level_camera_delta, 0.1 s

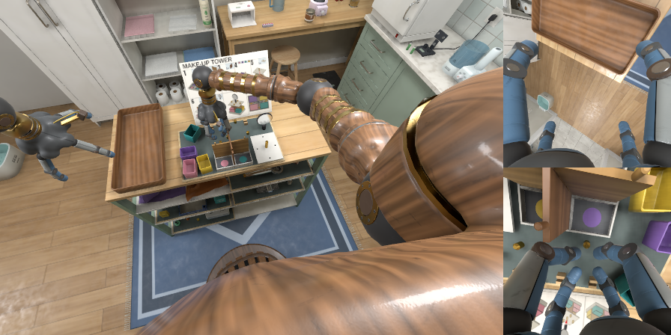R -167 795 631, 5 99 -12, -92 9 38, 35, tips 0 -27 179, 27 0 179, 0 28 179, -27 0 179. L -588 568 398, -19 91 36, 96 26 -15, 195, tips 0 110 179, 110 0 179, 0 -110 179, -110 0 179. Camera 1729, 0 88 48, 100 0 0

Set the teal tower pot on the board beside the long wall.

R501513500500500500499t500500500i501500500m500500499r500500500 L500500500
